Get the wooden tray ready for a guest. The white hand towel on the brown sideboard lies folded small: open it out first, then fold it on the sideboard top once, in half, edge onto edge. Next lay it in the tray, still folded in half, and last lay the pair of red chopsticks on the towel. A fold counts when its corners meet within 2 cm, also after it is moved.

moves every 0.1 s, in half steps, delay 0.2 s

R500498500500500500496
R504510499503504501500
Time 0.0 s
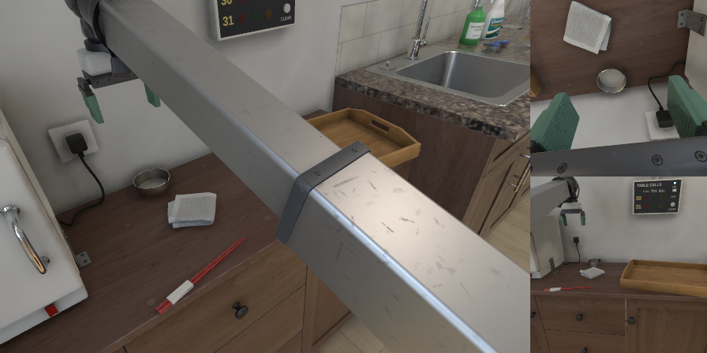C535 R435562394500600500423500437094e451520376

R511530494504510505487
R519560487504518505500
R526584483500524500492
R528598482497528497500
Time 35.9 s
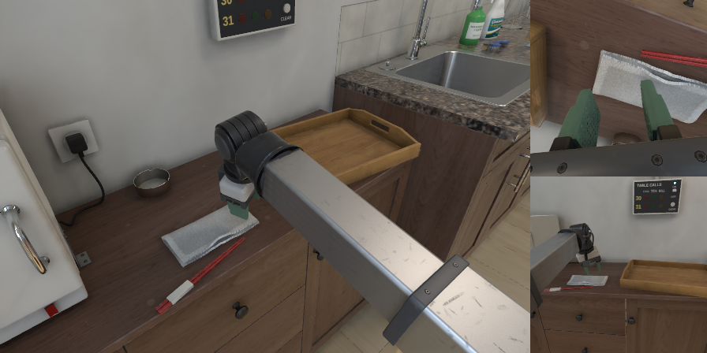C535 R487611386497597525453520414048e503568352

R515482512473544503500
R511488509480532503500
R505494502
R503496501496506499503
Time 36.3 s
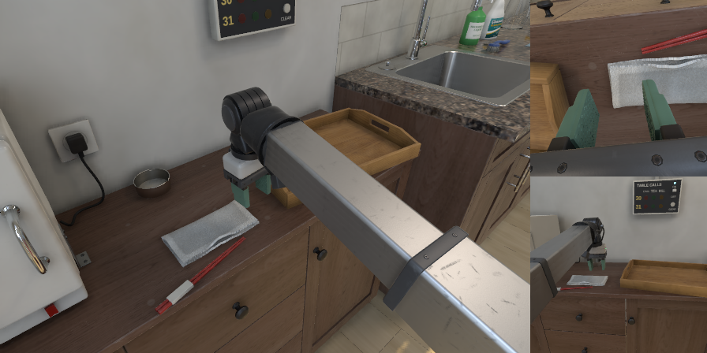C535 R491608389500600503426502433048e504563365

hold
hold
hold
hold
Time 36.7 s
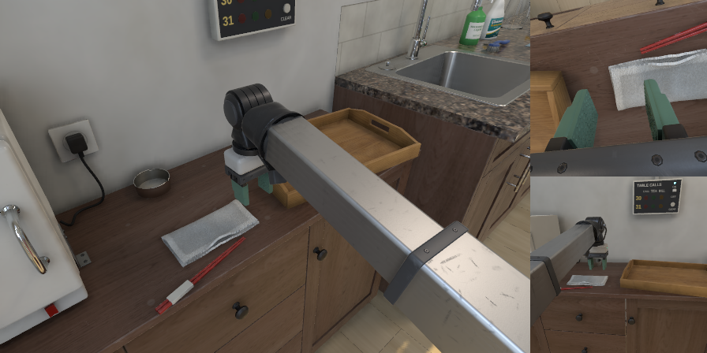C535 R491608389500600500423500437051e505563368

hold
R491518518497500503497
R480542534494500508494
R470566555491500511500
R466576560491500511500
R471576550492502509500
R479568532494502506500
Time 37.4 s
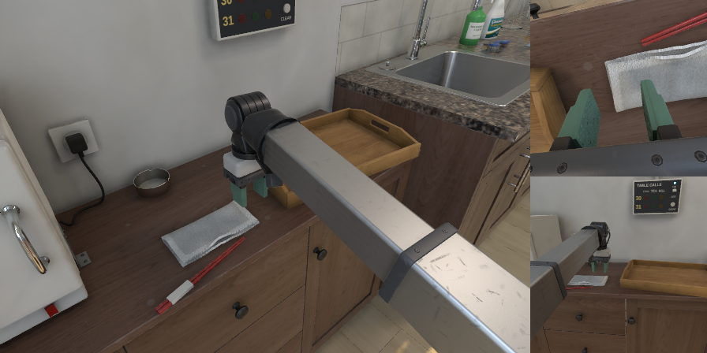C535 R488615395495600496423494437045e503569375

R492552513
R498538505501500502493
R494520496
R490504491500500500478
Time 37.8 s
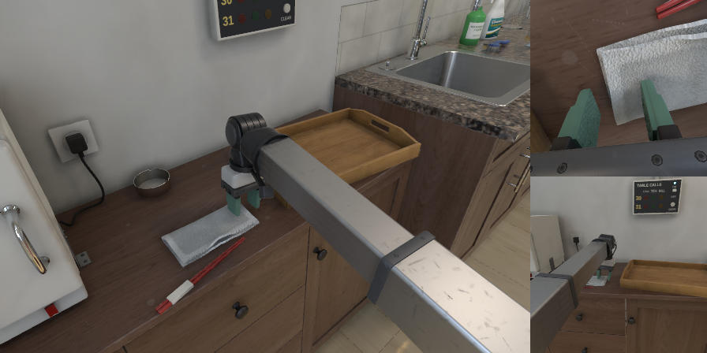C535 R484629402491599492423488438045e501582385

R487496487
R487498487500500500490
R485498488500500500490
R489498491500500500495
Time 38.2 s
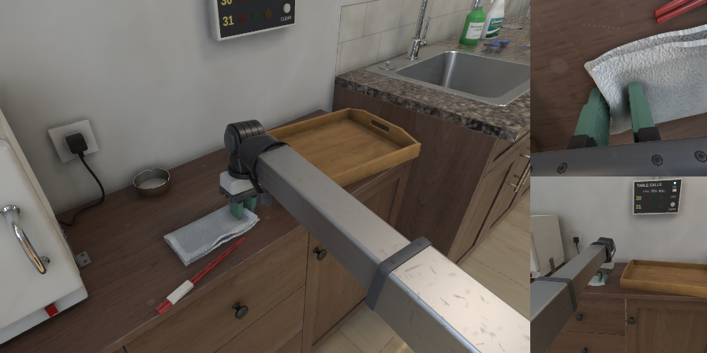C535 R482631401490599492423488438023e500584383

hold
hold
R500500500500500500495
R500500500500500500495
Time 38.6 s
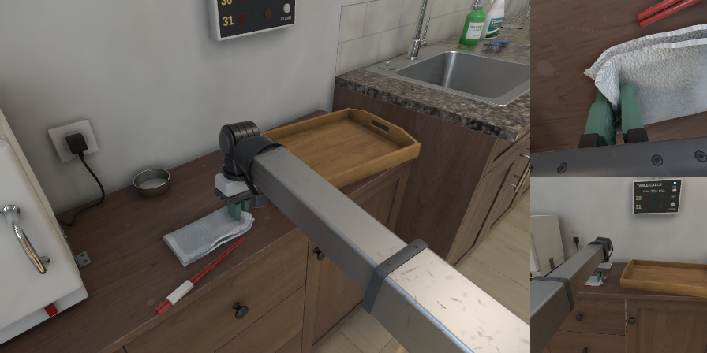C535 R480631399490599492423488438010e498584382

R500500500
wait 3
R494474496503500497500
R488446489506500494500
R480414484509500489500
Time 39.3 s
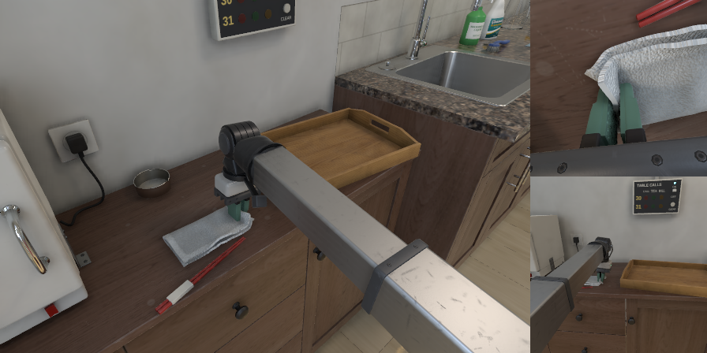C535 R480631399490599492423488438008e498584382

R477396482509500489500
R476382479507500489500
R476382481506502494500
R480380486503502497500
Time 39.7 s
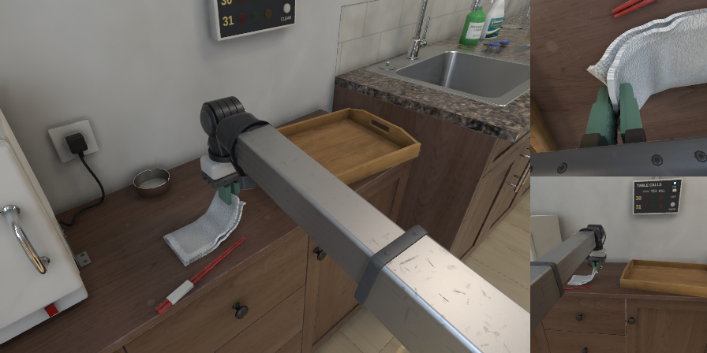C535 R476614396497600498422497437008e492570377

R485380499500502500500
R501392529497504503500
R519410563496508508500
R535432590497510510500
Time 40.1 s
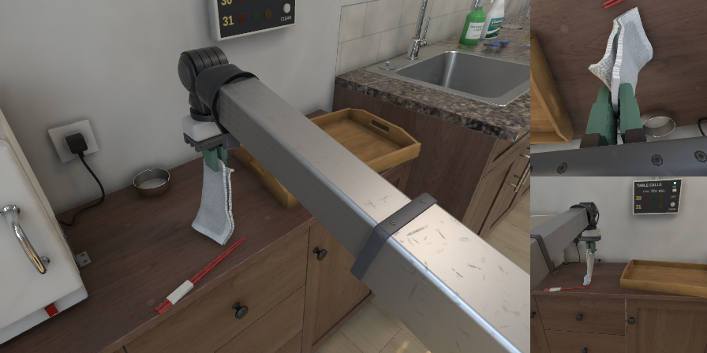C535 R472590394499600500421499438008e487549374

R541450602497510510500
R544458605495510510500
R545458607495510510500
R544458605496510512500
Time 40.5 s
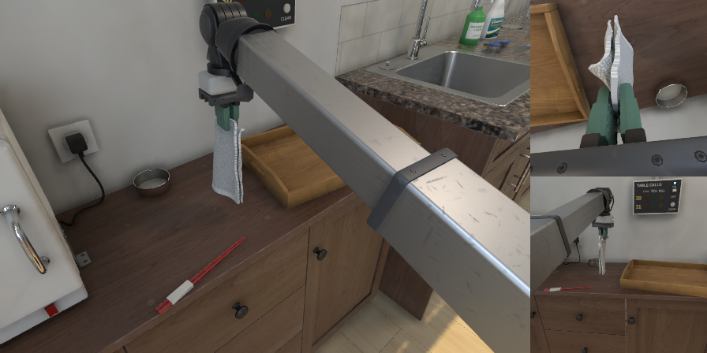C535 R479577412493600497418492443008e494535390

R541460602497510510500
R535466585499508509500
R525474561498506505500
R515486531
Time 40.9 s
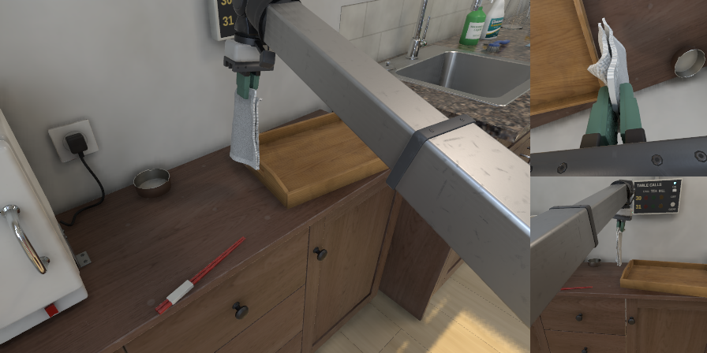C535 R488569433485599495415485449007e505528411

hold
hold
R499498498501500502500
hold
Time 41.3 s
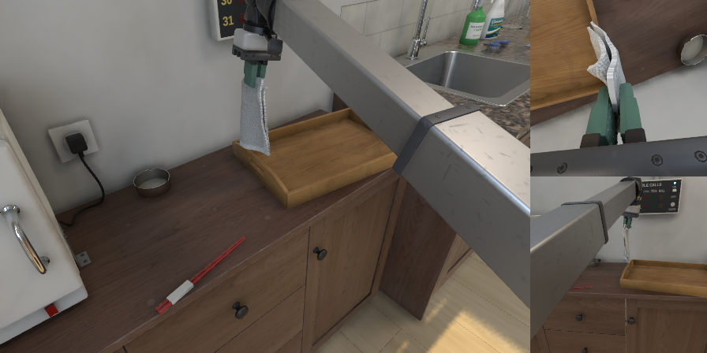C535 R491567438483598494415483451007e509525419

R500498500
hold
hold
hold
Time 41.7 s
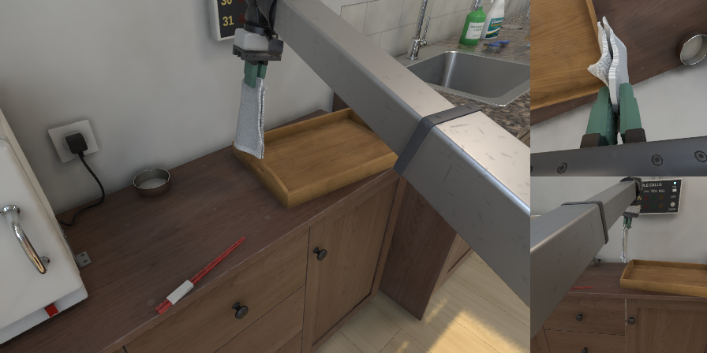C535 R491567438483598495415482451007e510525419

hold
hold
hold
hold
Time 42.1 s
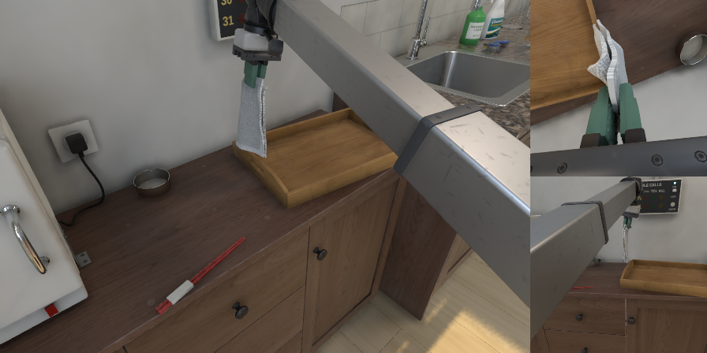C535 R491567438483598495415482451007e510525419

hold
hold
hold
hold
